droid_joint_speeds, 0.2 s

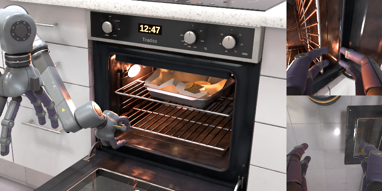R joints 104 2 -88 66 102 -98 -25, 678 124 783, 0 0 -100, 0 100 0, 151, tips 22 -87 176, 22 87 176, -22 87 176, -22 -87 176. L joints -62 121 11 91 55 -66 139, 568 748 499, 0 79 -62, 0 -62 -79, 32, tips 22 26 176, 22 -25 176, -22 -25 176, -22 26 176. Torso joints 288. Camera 1398 -568 1234, -45 82 -34, 87 49 1

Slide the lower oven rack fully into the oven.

[0.00, 0.00, 0.00, 0.00, 0.00, 0.00, 0.00, 0.00, 0.000, 0.000, 0.000, 0.000, 0.000, 0.000, 0.000, 0.000, 0.000, 0.000, 0.000, 0.000, -0.07, -0.05, -0.01, -0.24, 0.00, 0.18, -0.15, 0.79, 0.000, 0.000, 0.000, 0.000, 0.000, 0.000, 0.000, -0.009, 0.002, 0.000, 0.000, 0.000, -0.001]
